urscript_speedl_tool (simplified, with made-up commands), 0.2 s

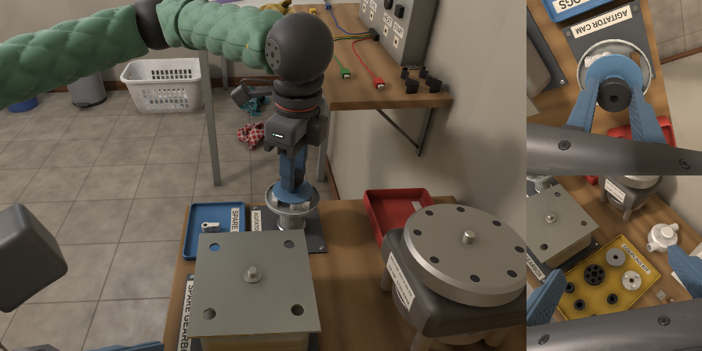R -39 248 108, 57 64 51, 81 -34 -48, 110. L 43 384 498, -1 100 0, 49 0 87, 32. Camera 502, -1 61 79, 100 2 0

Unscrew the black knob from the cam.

right: speedl(in_tool([0.000, 0.000, 0.000, 0.00, 0.00, 0.00]), a=5)
right: rq_move(0)
left: speedl(in_tool([0.000, 0.000, 0.000, 0.01, -0.01, -1.95]), a=5)
left: rq_move(255)
